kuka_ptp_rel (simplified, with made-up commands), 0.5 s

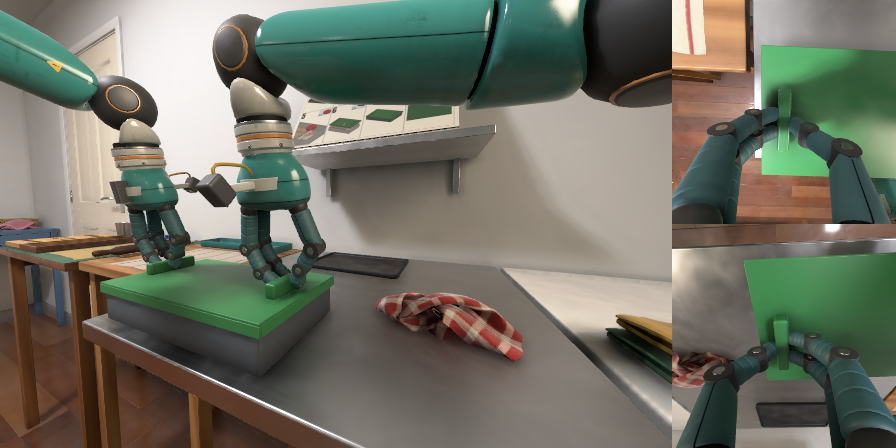R joints 121 4 -67 78 76 -99 8, 407 206 75, 20 -1 -98, -1 100 -1, 8, tips 0 -14 145, 12 11 146, -12 11 146. L joints 80 123 -63 125 -78 61 -64, 403 440 75, 20 0 -98, -1 -100 0, 8, tips 0 13 145, 12 -12 146, -12 -12 146. Torso joints 371. Base. Head 24 4. Camera 177 37 159, 91 40 -7, 40 -92 0

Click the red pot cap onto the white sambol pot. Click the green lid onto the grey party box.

R: PTP_REL {A1 -0.83, A2 -0.24, A3 -0.70, A4 -0.17, A5 -0.67, A6 0.68, A7 -0.08}
R: GRIP(0.0)
L: PTP_REL {A1 -0.77, A2 -0.64, A3 -0.60, A4 -0.07, A5 -0.99, A6 -1.12, A7 0.40}
L: GRIP(0.0)
